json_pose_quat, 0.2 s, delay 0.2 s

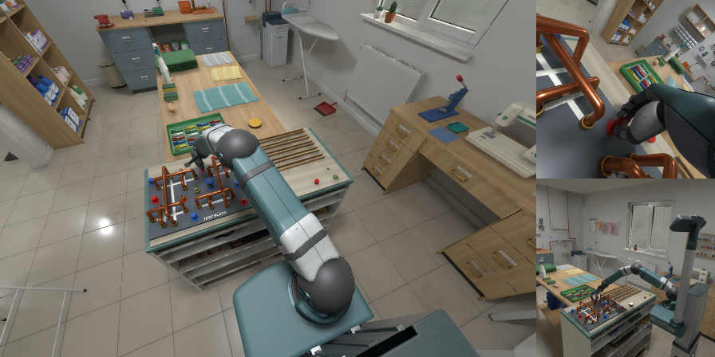R 750 219 59, 0 0 -100, 96 28 0, 15, tips 16 32 124, 24 61 125, 6 62 125. Base. Head -21 51. Camera 11 146 792, 58 -22 -78, -35 -94 0
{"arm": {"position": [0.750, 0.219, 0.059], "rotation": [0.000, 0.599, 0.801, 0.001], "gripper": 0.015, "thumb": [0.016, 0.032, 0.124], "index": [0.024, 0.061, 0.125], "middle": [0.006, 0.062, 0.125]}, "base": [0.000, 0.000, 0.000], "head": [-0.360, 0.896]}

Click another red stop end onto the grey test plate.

{"arm": {"position": [0.749, 0.219, 0.064], "gripper": 0.027, "thumb": [0.016, 0.025, 0.124], "index": [0.024, 0.068, 0.125], "middle": [0.006, 0.069, 0.125]}}
